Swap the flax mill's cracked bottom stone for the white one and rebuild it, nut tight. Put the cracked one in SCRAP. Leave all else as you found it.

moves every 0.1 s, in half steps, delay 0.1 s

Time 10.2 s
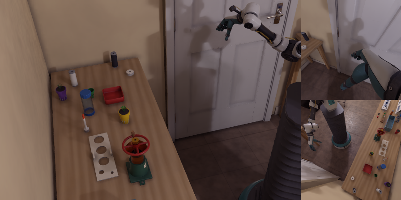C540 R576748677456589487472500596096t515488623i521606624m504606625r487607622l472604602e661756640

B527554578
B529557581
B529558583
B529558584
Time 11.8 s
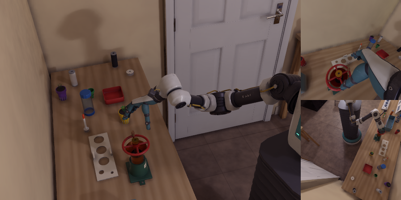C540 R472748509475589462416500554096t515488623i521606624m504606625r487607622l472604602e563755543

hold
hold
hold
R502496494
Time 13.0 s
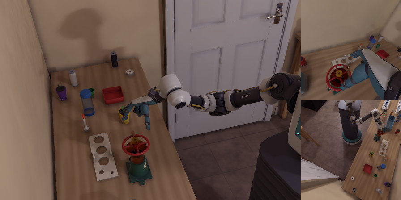C540 R472748511475589462416500554096t515488623i524605624m506606625r490539572l479538569e563755543

Rt500503501i500496501m500496500r500501495l500500494
R500500493504500498500t500512501i500485501m500488500
R500504487508500496500m500488500
R498506483510500493500t500513500i500489500m500488500
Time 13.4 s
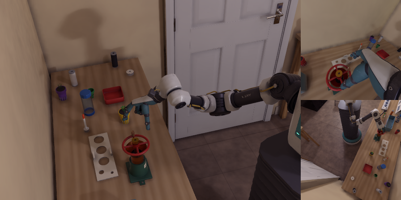C540 R472748510476590463416500554087t515495625i524595626m506599625r490540566l478539560e562757538

R499506482513500492500t500511500i500489500m500488500
R499506482514500491500t500513500i500488500m500488500
R499508482517500490500t500514500i500489500m500488500
R498508483517500490500t500512500i500495500m500488500
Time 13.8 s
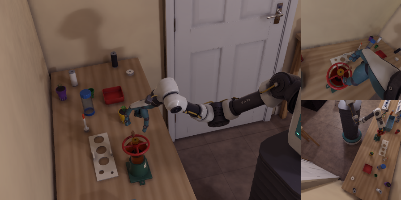C540 R472750507482594471416500554058t515510624i524581626m506584625r490540566l478539559e558760524

R499508482517500490500t500503500i500495500m500495500
R499508484518500489500t500502500m500495500
R500508483518500489500t500501500i500498500m500498500
R499508484517500490500t501520496i499490498m500489497r500500498l501500499
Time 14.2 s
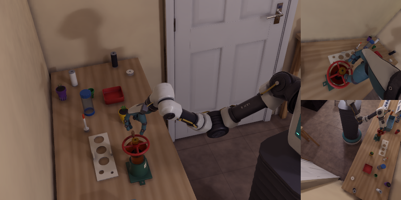C540 R471753504489598484416500554044t515517624i524575626m506575625r490540566l478539559e555760511

R499508484517500490500t500503500i500497500m500498500r499500500l501500500
R499510484516500489500t500499500i500501500m500502500r500500501
R501512486514500491500l500500501
R500512490512500494500
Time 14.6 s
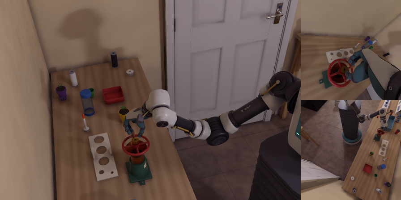C540 R471756502497600495416500554035t515522624i524572625m506573625r490540566l479539559e553758502

R500514493508500496500
R502524497505500496500
R504536498
R503528500
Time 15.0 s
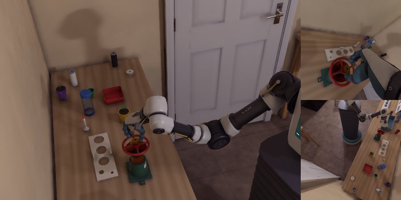C540 R470761501500600500416500554039t515520624i524574625m506574625r490540566l479539560e555760500

R503510500
hold
hold
hold
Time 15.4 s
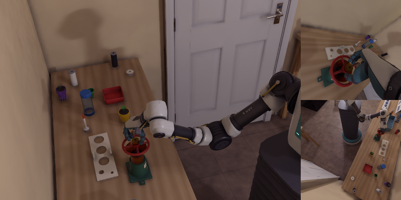C540 R470763501500600500416500554039t515520624i524574625m506574625r490540566l479539560e556761500

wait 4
Rt500505500i500495500m500496500
R503494500
Ri500495500m500496500
R503496500t500503500i500495500m500496500
Rt500503500i500495500m500496500
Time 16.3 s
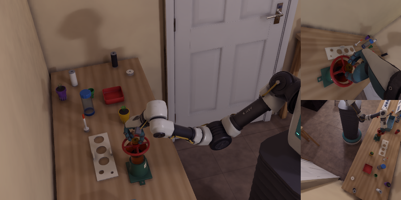C540 R470763501500600500416500554030t515525624i524569625m506570625r490540566l479539560e555761500

Rt500503500i500495500m500496500
Rt500498500i500499500m500496500
Rm500496500
Rm500496500
Rm500496500
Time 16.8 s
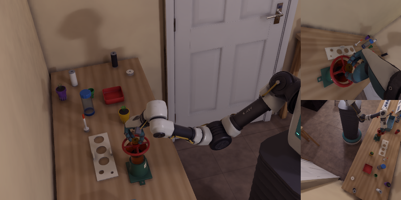C540 R470763501500600500416500554026t515524624i524566626m506563625r490540566l479539560e555761501

Rt500506499i499496499m500498499
Rt502521495i499489497m500492496r500500497l500501498
Rt503533488i498483494m500486493l501500497
R504496498500498500500t502526492i498486496m500488495
R501496498500490500500t502526491i497485495m499487495r500500497l501500497
R501496498499480502500
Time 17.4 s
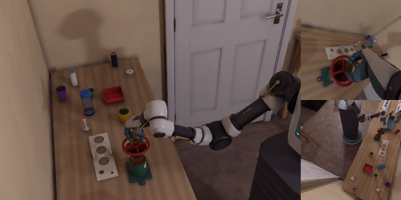C540 R470763501500600500414500552021t515527624i524565625m506562625r490540563l479539557e556761501

R503496500499476502500m499488495r500500497l500500498
R504496498500476500500t502528490i498484495m500488495r500500497l500500498
R502496497500476500500t502531488i498482494m500486494l500500498
R502496497500476500500t501535485i498480493m500485493r500500497l500501498
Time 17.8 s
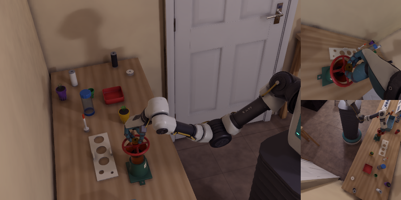C540 R470763501500600500407500537021t518527624i523565625m505561624r491540559l479539554e557762506

R502496497500474500500t500536484i497479492m500485492l500501498
R502496497500474500500r499501498
R502496497500474500500t497536484l500501499
R502496497500474500500
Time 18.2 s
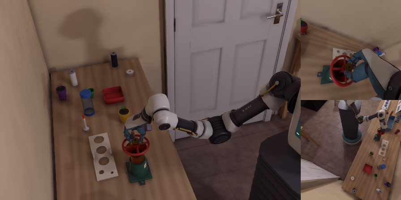C540 R470763502500600500402500520020t522528624i523565625m505559624r490541557l479540552e557762511

R504496495499474502500m500487494r500501499l500501499
R502496494499474502500t495535484l500501499
R503496492500472500500
R503496492500468500500i498477492m500489495r500502499
